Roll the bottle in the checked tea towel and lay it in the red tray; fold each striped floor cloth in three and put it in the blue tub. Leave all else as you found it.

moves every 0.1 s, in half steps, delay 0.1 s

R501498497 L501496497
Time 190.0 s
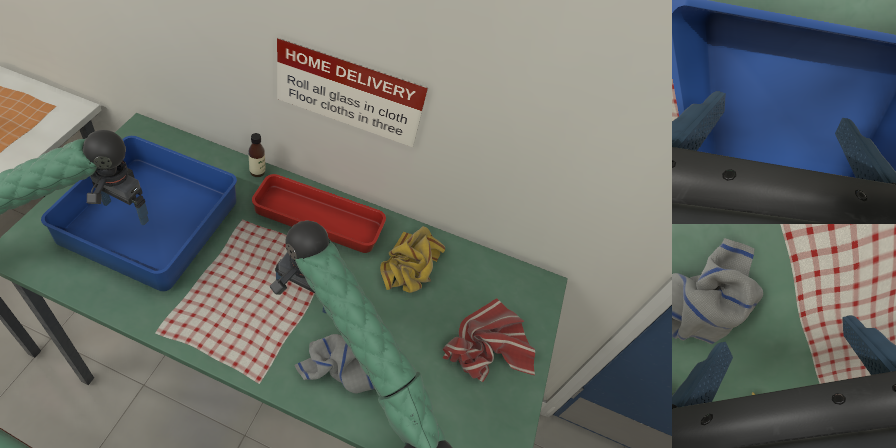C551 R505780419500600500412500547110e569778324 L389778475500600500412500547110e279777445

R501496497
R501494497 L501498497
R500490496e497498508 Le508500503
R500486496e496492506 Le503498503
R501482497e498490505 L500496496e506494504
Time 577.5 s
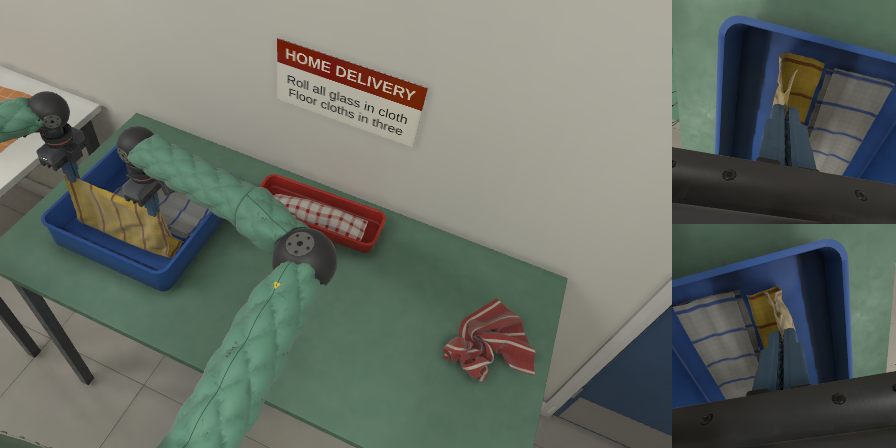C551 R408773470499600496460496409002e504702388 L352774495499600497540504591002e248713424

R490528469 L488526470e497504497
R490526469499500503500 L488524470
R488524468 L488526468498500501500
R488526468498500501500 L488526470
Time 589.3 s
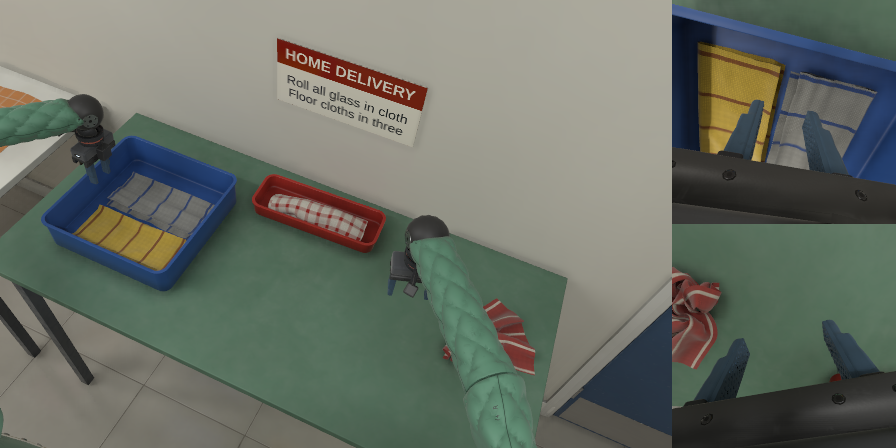C551 R567770418501600500401501512073e578700291 L360791515495600493540508591040e266715438

R596502464500532500500e504514483
R598502464500532500500e503508490
R594504465500530500500
R591502469501528497503
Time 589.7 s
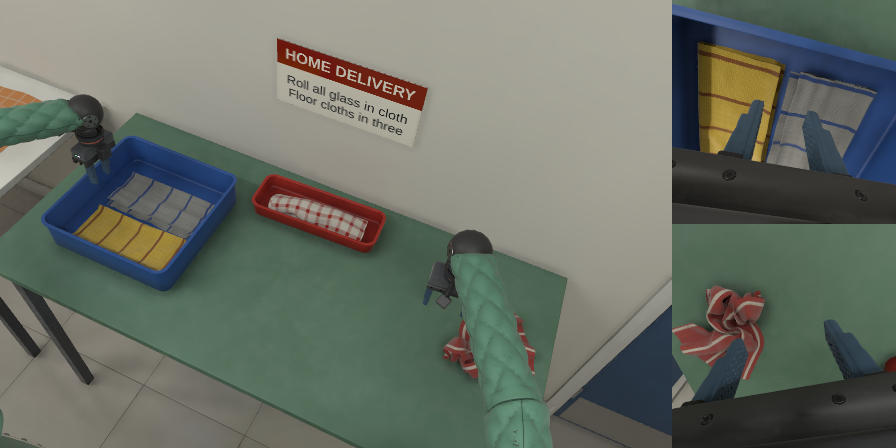C551 R588771410500600500406500534076e579702284 L360791515495600493540508591040e266715438

R577502472501526497500
R560500478500520500500
R541500484500514500500e498502518
R522500491499508498500
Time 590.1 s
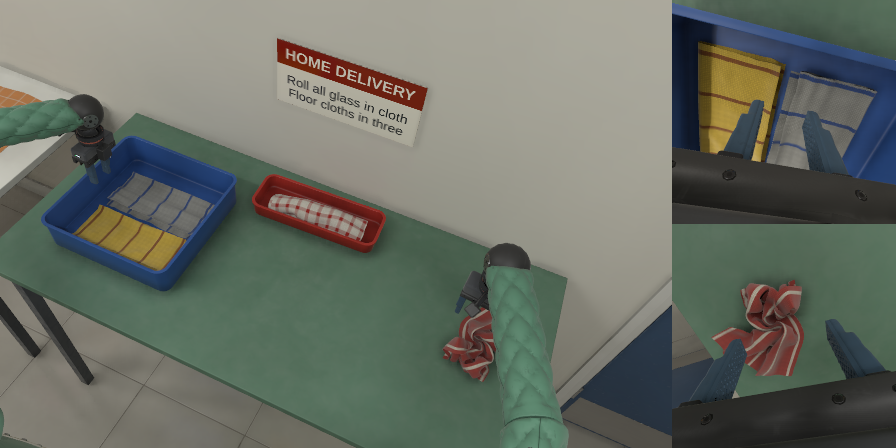C551 R605772405500600500414500551079e580704280 L360790515495600493540508591040e266715438

hold
hold
hold
hold
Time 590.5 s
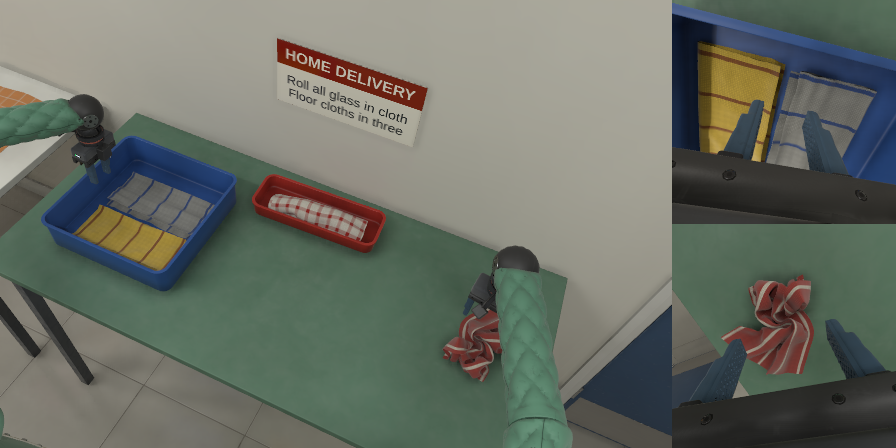C551 R608772404501600500416501554079e580703280 L360790515495600493540508591040e266715438

hold
R497498499
hold
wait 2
R499506496
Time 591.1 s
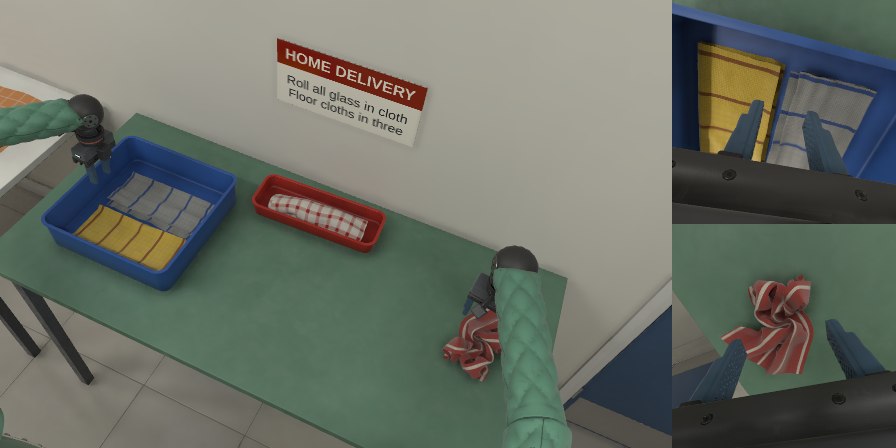C551 R608773404501600500416501554079e580704280 L360790515495600493540508591040e266715438

R502518495
R507540495
R509556496500500500497
R510570494e499526530
